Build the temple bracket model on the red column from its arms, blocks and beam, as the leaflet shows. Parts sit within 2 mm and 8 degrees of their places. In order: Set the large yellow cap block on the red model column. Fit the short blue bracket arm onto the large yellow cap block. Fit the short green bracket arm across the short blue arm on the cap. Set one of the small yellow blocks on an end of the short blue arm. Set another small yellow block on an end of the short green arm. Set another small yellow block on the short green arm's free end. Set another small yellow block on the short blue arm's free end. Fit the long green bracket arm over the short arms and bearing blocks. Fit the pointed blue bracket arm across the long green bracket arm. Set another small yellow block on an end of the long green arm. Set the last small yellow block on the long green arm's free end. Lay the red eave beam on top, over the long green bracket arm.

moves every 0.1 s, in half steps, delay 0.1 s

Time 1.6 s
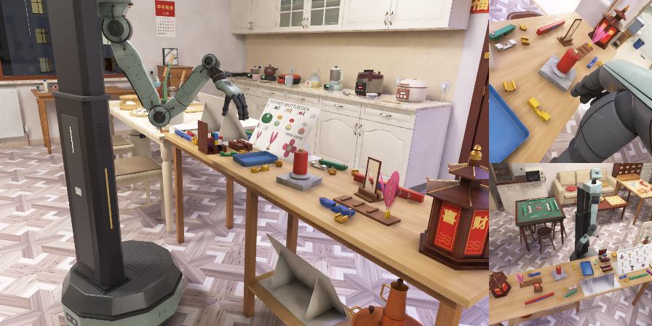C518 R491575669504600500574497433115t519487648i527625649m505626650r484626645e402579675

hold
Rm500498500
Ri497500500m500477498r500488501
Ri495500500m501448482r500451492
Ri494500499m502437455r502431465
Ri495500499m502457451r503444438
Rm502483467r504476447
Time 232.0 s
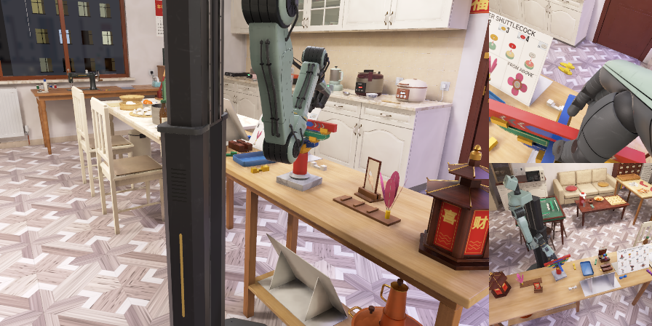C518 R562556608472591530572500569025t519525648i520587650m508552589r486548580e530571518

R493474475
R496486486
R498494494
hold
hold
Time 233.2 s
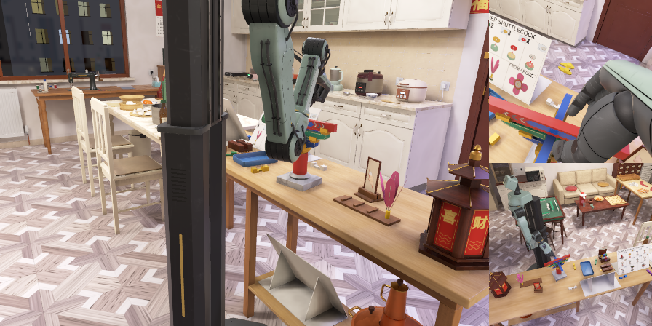C518 R561551603472591529572500569025t519525648i520587650m508552589r486548580e532571520

done
